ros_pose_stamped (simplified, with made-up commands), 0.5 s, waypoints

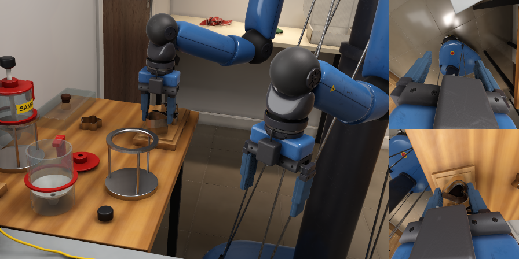R 414 -133 79, 0 0 -100, 86 -51 0, 55. L 339 296 110, 0 0 -100, 42 -91 0, 94. Base. Camera 715 796 507, -36 -83 -42, -93 37 8
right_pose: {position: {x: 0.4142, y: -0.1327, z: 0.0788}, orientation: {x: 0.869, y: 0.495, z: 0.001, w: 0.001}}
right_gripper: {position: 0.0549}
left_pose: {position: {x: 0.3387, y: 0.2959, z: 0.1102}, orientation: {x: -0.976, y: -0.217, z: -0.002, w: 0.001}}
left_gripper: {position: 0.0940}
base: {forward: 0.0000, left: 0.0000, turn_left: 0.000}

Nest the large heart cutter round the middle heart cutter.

right_pose: {position: {x: 0.4077, y: -0.1444, z: 0.0765}, orientation: {x: 0.868, y: 0.496, z: 0.001, w: 0.001}}
right_gripper: {position: 0.0491}
base: {forward: 0.0001, left: 0.0001, turn_left: 0.000}
